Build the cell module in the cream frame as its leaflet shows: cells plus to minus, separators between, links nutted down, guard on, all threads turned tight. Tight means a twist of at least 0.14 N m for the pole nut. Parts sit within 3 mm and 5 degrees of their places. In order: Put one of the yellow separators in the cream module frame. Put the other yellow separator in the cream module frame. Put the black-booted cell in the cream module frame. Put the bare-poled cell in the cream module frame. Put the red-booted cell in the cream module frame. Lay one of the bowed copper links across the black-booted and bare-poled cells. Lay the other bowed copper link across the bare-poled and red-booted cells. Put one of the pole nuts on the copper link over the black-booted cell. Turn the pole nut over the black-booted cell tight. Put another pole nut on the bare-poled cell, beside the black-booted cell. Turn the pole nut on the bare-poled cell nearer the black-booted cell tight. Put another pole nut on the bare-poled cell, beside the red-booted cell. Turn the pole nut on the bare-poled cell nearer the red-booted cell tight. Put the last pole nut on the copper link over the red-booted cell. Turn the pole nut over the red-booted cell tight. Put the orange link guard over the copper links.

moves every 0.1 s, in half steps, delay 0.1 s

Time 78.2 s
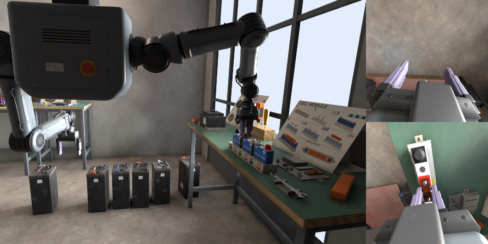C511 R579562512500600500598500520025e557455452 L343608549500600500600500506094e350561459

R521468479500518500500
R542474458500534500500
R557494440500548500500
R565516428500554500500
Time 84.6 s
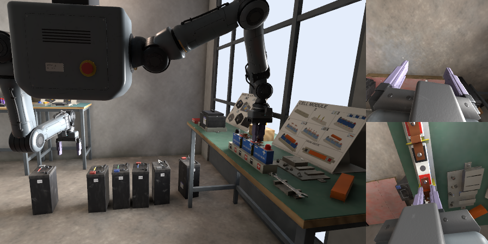C511 R585562485500600500598500520017e551442439 L343608549500600500600500506094e350561459

R500512500
hold
R500502500
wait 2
R500502500500500500510
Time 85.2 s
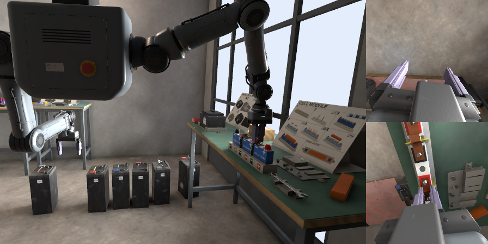C511 R585563485500600500598500520017e552443440 L343608549500600500600500506094e350561459

R500502500500500500508
hold
hold
hold
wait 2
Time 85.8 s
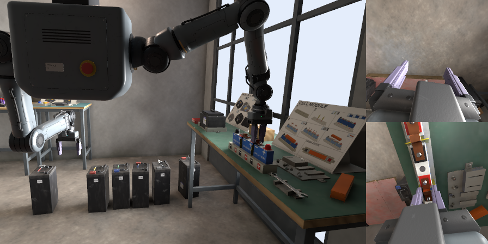C511 R585563485500600500598500520025e552443440 L343608549500600500600500506094e350562459

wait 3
R500486500
R502472500500496500500
R514466500500474500500
R526468500500450500497
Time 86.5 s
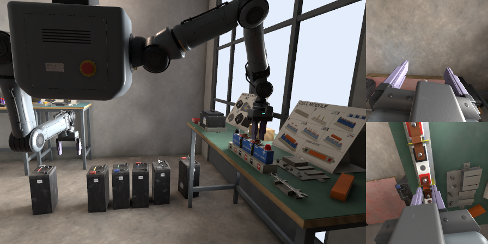C511 R586558485500600500596500528025e550440439 L343608549500600500600500506094e350561459

R534484501500436500500
R538500499500430500500
R538508499500426500500
R538510499500426500500
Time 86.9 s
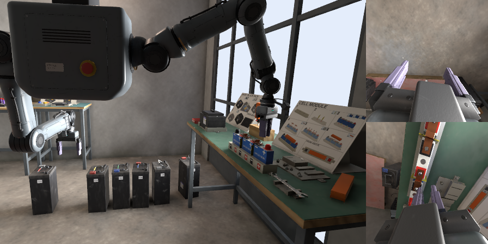C511 R594557485500600500568500573022e550438445 L343608549500600500600500506094e350561459

R538512499500426500500
R538514499500426500500
R538522499500428500500
R536532499500428498500
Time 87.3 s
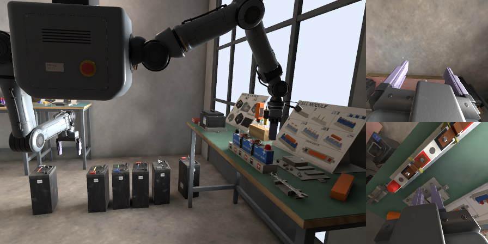C511 R603561485499600499518501598022e552441453 L343608549500600500600500506094e350561459

R533554499500436498500
R526572500500450500500
R514568500502472500500
R504548501
